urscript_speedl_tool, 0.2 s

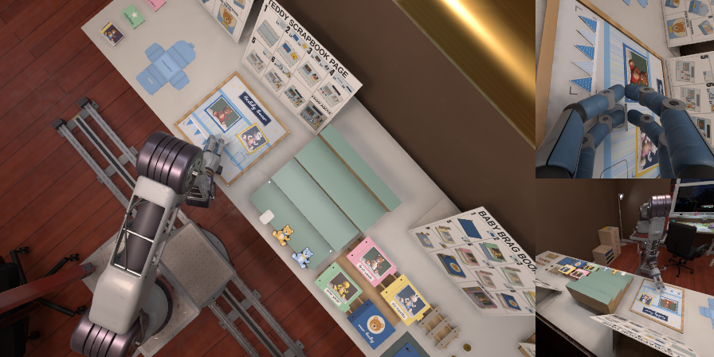R -214 1142 215, 9 56 82, 52 -73 44, 0, tips 18 -6 146, 18 7 146, -18 9 147, -18 -7 147. Base. Camera 1192, -1 100 6, 100 1 0

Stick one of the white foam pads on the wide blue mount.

speedl(in_tool([-0.003, 0.003, 0.002, 0.14, -0.04, 0.12]), a=5)
rq_move(255)
set_thumb([0.000, -0.006, 0.000])
set_index([0.000, 0.007, 0.003])
set_middle([0.000, 0.010, 0.001])
set_ring([0.000, -0.010, 0.001])
set_base([0.000, 0.000, 0.00])
